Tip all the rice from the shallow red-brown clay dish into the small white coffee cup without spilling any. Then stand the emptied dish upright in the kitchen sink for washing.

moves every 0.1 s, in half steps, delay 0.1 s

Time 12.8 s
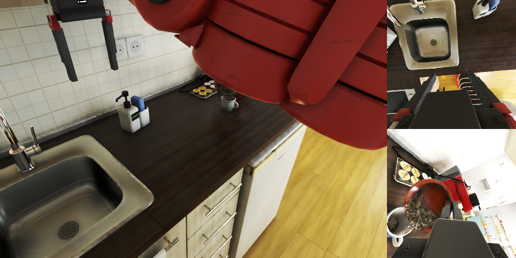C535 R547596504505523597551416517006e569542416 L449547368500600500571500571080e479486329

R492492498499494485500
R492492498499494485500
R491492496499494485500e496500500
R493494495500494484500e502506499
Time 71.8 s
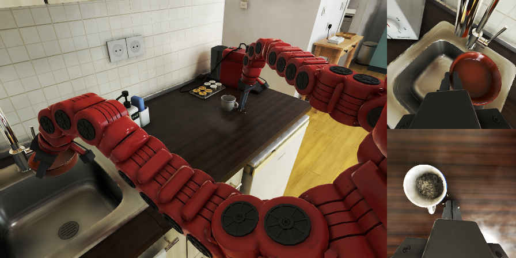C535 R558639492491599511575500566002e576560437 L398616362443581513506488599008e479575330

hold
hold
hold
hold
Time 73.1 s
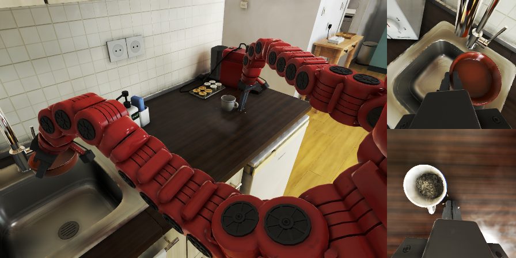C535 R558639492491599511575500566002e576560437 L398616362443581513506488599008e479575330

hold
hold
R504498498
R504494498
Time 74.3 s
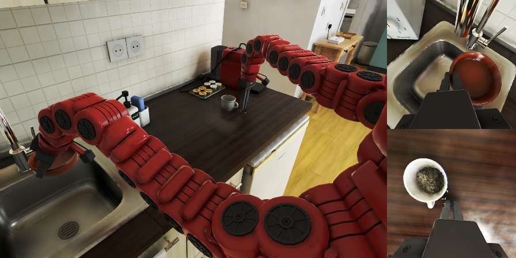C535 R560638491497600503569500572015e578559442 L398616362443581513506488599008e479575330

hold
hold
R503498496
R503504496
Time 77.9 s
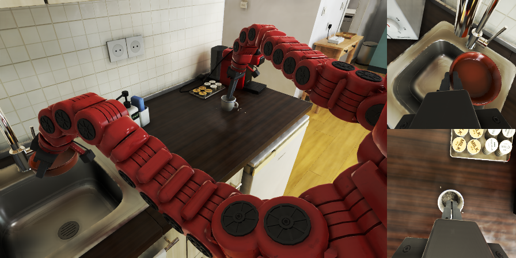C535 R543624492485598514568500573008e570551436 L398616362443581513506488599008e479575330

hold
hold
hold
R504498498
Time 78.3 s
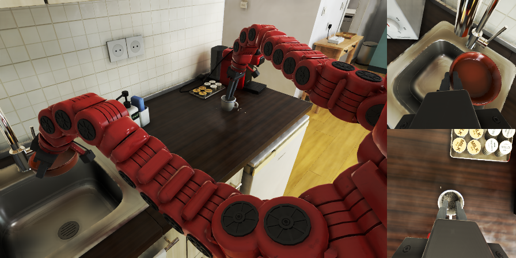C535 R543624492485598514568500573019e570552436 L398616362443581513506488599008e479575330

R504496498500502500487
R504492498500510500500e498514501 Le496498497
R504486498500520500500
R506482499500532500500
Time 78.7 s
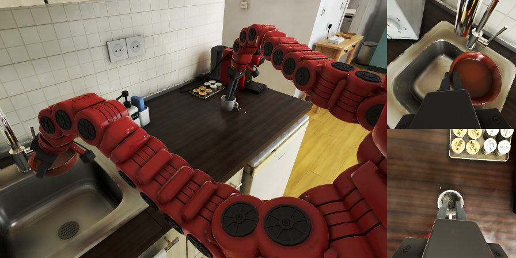C535 R543624493485598514570500571012e570552436 L398616362443581513506488599008e479575330

R512480501501542502500
R523482506503548501500
R534490509501550502500
R542496511500552500500
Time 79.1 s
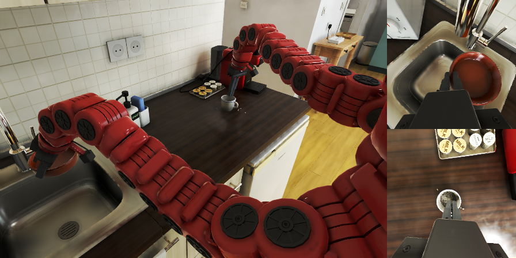C535 R545621493489598518584500554001e569553434 L398616362443581513506488599008e479575330

R547500511500552500500
R550500512500552500500
R550502512500552500500
R547508511500552500500
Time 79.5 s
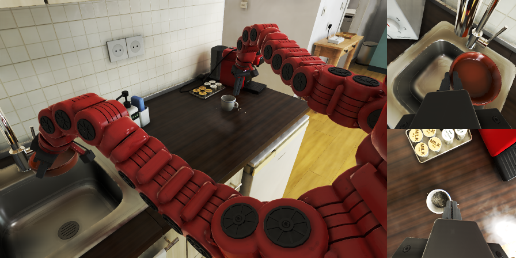C535 R552622496494598520596500528001e570553434 L398616362443581513506488599008e479575330

R541516510499552498500
R531536506499552498500
R519552501497552499500
R512564496498550501500
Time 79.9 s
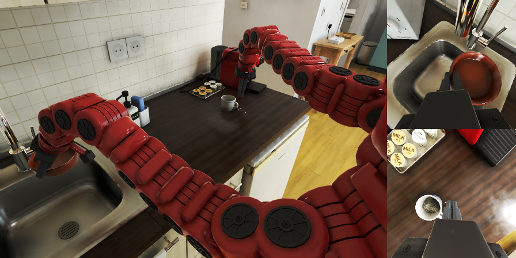C535 R557625497500598520600500500001e571554435 L398616362443581513506488599008e479575330

R508566494498546501500
R505558493498534501500
R506544494
R503530494501510502500
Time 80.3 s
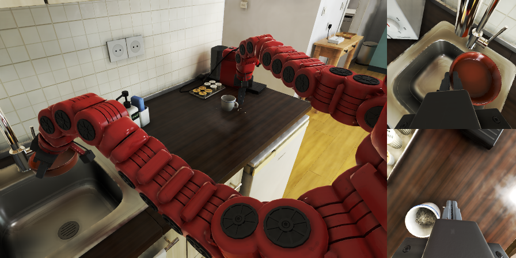C535 R558635497505598518597500477001e571559437 L398616362443581513506488599008e479575330

R503520496
hold
R503504496500500500500
R502500492500498500500
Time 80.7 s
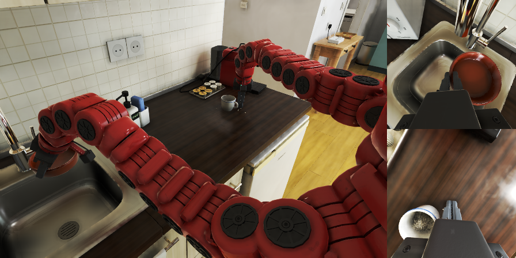C535 R558639497505598519597500474001e571562437 L398616362443581513506488599008e479575330

R500500487498496501500
R499500480
R497500477498494501500
R496500475497490499500
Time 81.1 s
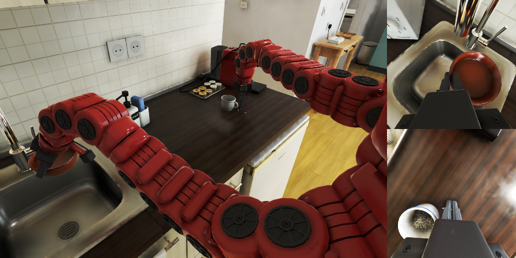C535 R558639496504598518597500475001e571562437 L398616362443581513506488599008e479575330

R495500478497482499500
R494500480497472499500 L502496499
R494500485498462501500
R495500487498454501500
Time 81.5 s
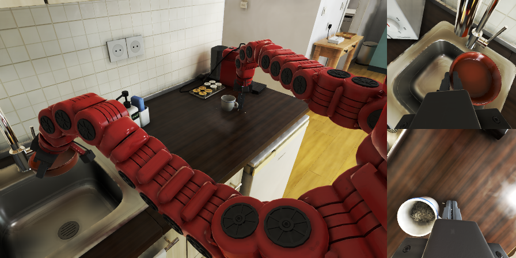C535 R557639493503598517599500485001e570561434 L398616362443581513506488599008e479575330

R496500488498450501500
R496500488497448499500e506494503
R496500488497448499500e506496503
R499500489497450499500e507500505 Le497498499
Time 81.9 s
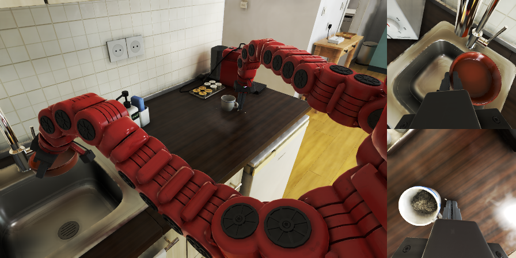C535 R556639492498599516599500512001e571558434 L398616362443581513506488599008e479575330

R499500489497450499500e508512507 Le499498498
R502500490497450499500e509526504 Le499500498
R502500490496450497500e507528505 Le496498500
R502500490496450497500e507518510
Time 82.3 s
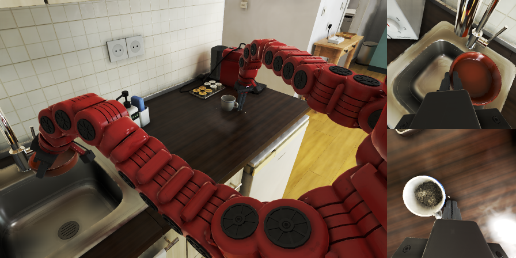C535 R556639490495599513593500538001e572558434 L398616362443581513506488599008e479575330

R504500491497452499500e509510509
R507500487497460499500
R513500482497468499500
R516500478496476497500
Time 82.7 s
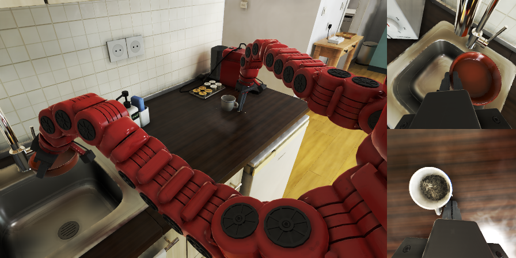C535 R556639489492599510581500559001e573560435 L398616362443581513506488599008e479575330

R519500476496480497500
R520500478496482497500
R519500481498484496500 L504494498
R515500485
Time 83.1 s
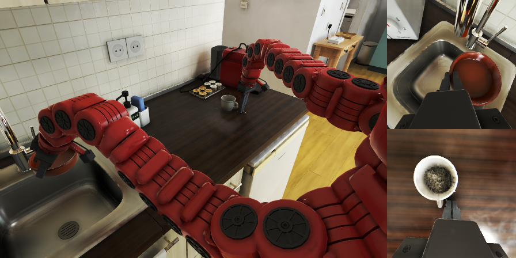C535 R558639487492599508573500568001e574560433 L398616362443581513506488599008e479576330

hold
hold
hold
R505500497498500501500
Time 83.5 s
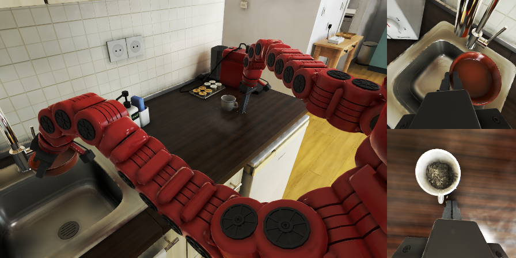C535 R559639485493599508571499571001e574560432 L398616362443581513506488599008e479576330

hold
hold
hold
hold
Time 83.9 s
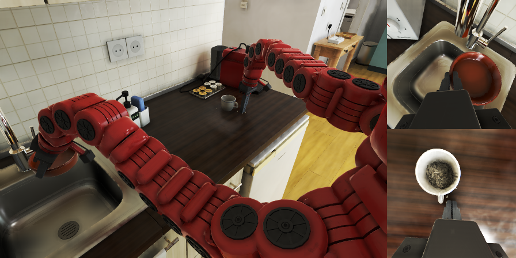C535 R559639485492599508570500571001e574559432 L398616362443581513506488599008e479576330

hold
hold
hold
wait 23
R505494497499502498500
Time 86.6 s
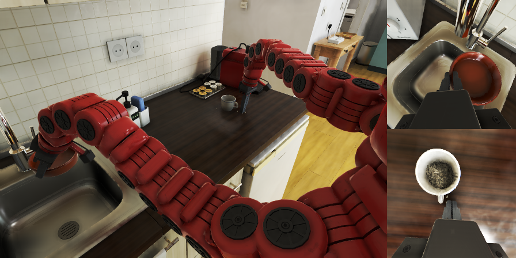C535 R559639485492599507570500571001e574559432 L398616362443581513506488599008e479576330

R508488494495502496500
R512486489490502490500
R515488485485500485532
R513492486488500486500
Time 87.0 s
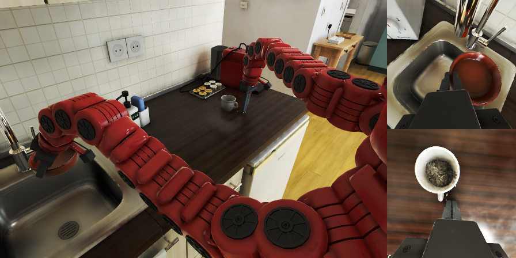C535 R560638485496600505571500570001e574559433 L398616362443581513506488599008e479576330

R510496490
hold
hold
hold
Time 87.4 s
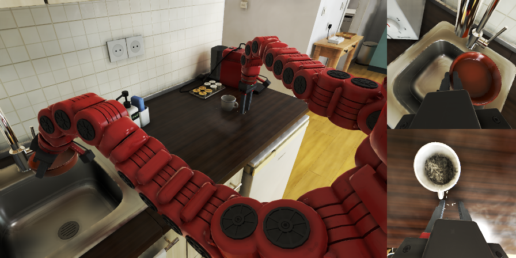C535 R561638484501600500571499571033e573560435 L398616362443581513506488599008e479576329

R503500496
R503504496
R503508496
R503508496
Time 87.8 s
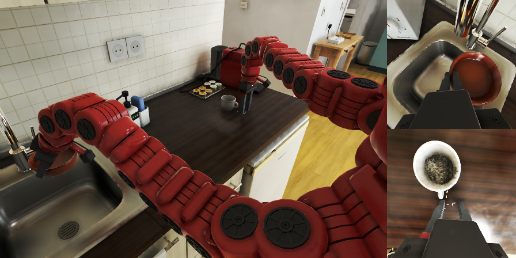C535 R561638483501600500571499570033e573560436 L398616362443581513506488599008e479576330

R503506496
hold
R502500499500500500479
hold
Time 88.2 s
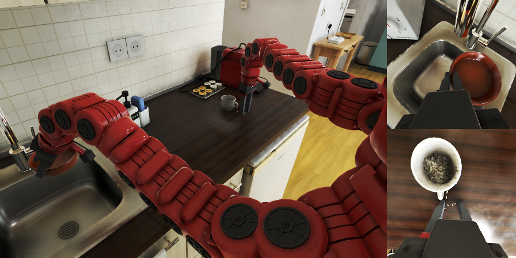C535 R561639483501600500571500570033e573561436 L398616362443581513506488599008e479576330

hold
hold
hold
R504498498500500500494
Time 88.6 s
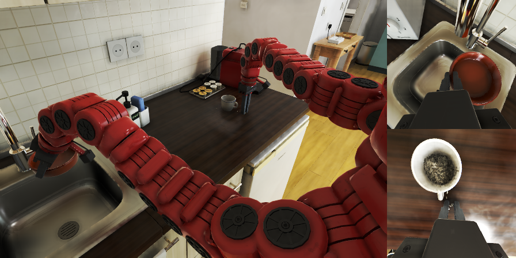C535 R561639483501600500571500571012e573561436 L398616362443581513506488599008e479576330

hold
hold
R503490496
R501482497501500502500
R496466500505500504500
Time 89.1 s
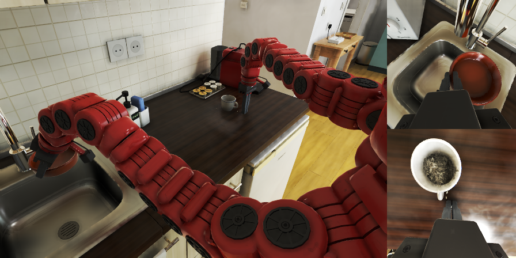C535 R561639483501600500571500570003e573561436 L398616362443581513506488599008e479576330

R490454503506500508500
R492460502
R496474500
hold
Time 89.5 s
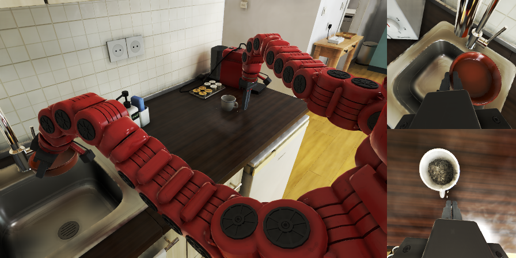C535 R560634484498600502571500570003e573558434 L398616362443581513506488599008e479576330

hold
hold
hold
hold
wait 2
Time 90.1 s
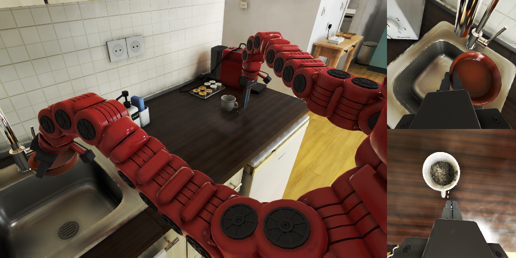C535 R560633484497600503571500570003e573557434 L398616362443581513506488599008e479576330

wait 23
R500476500505500504500
R496456502509500509500
R488442507513500511500
R476442510513500511500
R457450521513500511500
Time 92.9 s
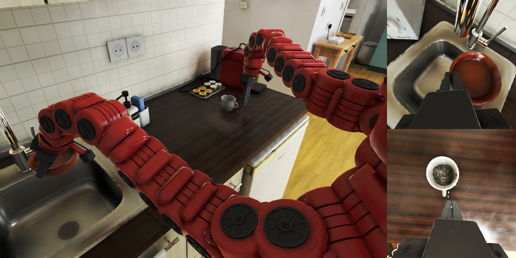C535 R559628485494600506571500570003e573555431 L398616362443581513506488599008e479575330

R440462527511500512500
R430478535510500510500
R429494533509500509500e484500529 Le497496499
R445508525e489514526
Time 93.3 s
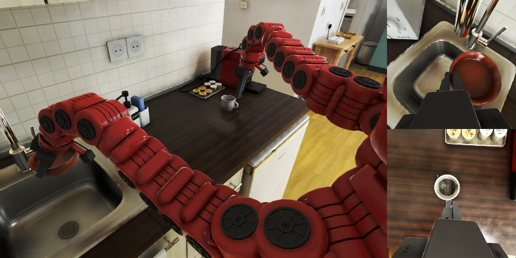C535 R551621489488598512571500570003e571551432 L398616362443581513506488599008e479576330

R466518513
R485518506
R494510501501500502515
hold
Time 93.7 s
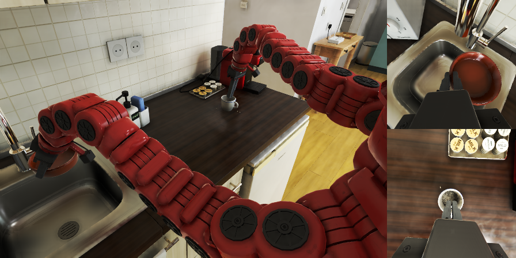C535 R543623492486598515571499570003e569553435 L398616362443581513506488599008e479576330

hold
hold
hold
R503498496
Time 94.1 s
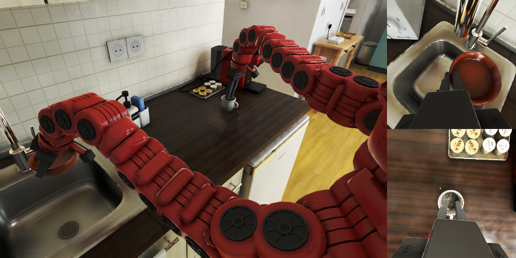C535 R543624492486598515571500570018e569553435 L398616362443581513506488599008e479576330

hold
hold
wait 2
R504498495
hold
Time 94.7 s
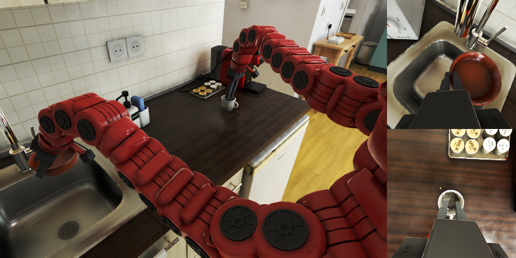C535 R543624492486598515571500571018e570553435 L398616362443581513506488599008e479576330

hold
hold
hold
R505488497500498500496
R512480493500494500500
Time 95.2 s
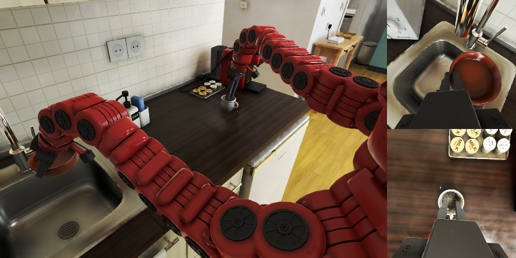C535 R543624492486598515571500571018e569554435 L398616362443581513506488599008e479576330

R527478483499484498500
R543482475497472495500
R558490469495464491500
R566498463494458489500e520500491
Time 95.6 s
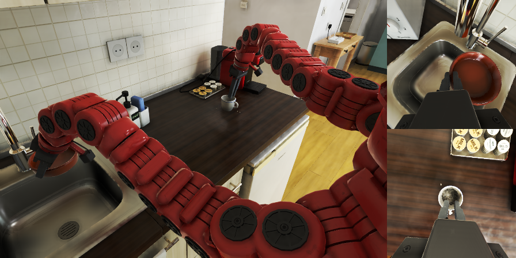C535 R546622490485598514566499575014e571554433 L398616362443581513506488599008e479576330

R563506464494454489500e518490491 Le500494500
R559518466494454489500e513494495 Le496496500
R541538474494454489500
R521556484494456489500 L502496499
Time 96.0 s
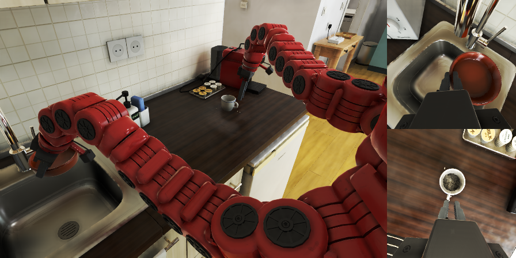C535 R556623485488599508546499589014e574554431 L398616362443581513506488599008e479576330

R504570491494458489500
R500574496494462489500
R498562496496472493500
R499544498
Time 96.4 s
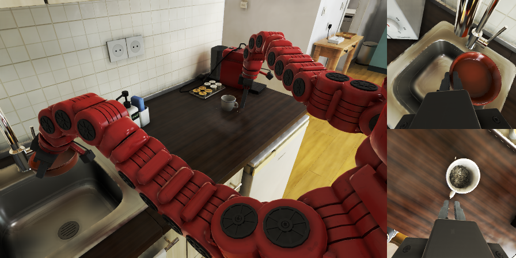C535 R557633484493600502524500597014e574559434 L398616362443581513506488599008e479576330

R500526500
R500514500
hold
R501502497
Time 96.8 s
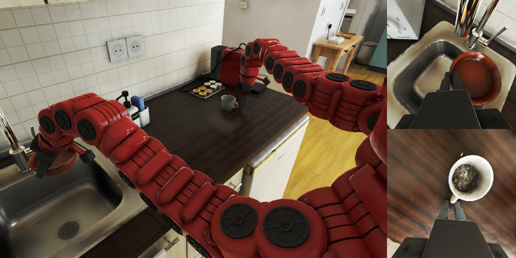C535 R557639484495600501517500598014e574563435 L398616362443581513506488599008e479576330

hold
R501500497500500500492
hold
hold
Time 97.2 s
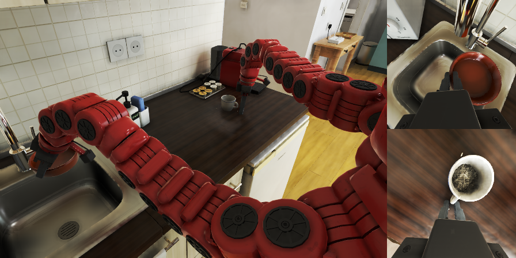C535 R557639484495600501518500598013e574563435 L398616362443581513506488599008e479576330

hold
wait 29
R502494499
R502486499
R504470498502506504500
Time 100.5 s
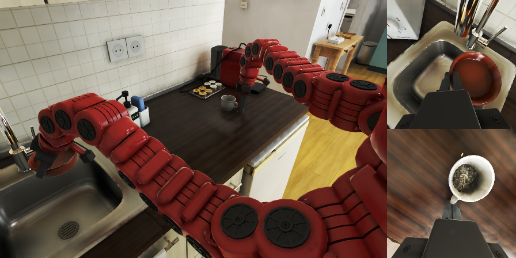C535 R557639484495600501518500598002e574563435 L398616362443581513506488599008e479576330

R505454497501512506500
R506436499502522508500
R501426502503528510500
R494430506503536510500
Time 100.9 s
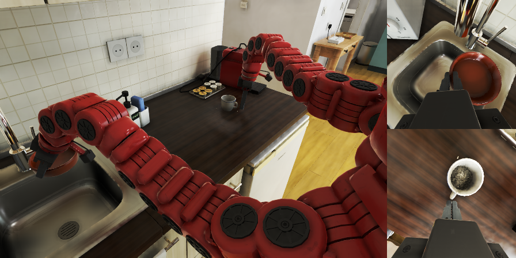C535 R557632484492600503525500597002e574560434 L398616362443581513506488599008e479576330

R481440510503540510500
R466454516504542512500
R454464524504544512500
R444478534507544512500e483488516 Le496498500
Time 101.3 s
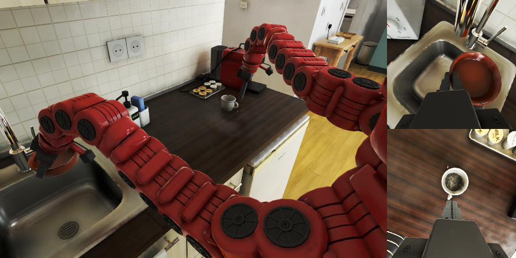C535 R554623486487599507545500589002e574553432 L398616362443581513506488599008e479576330

R437492540507542512500e481500519
R448510530506534511500e483510516 Le496498500
R465520519505526509500
R482518509
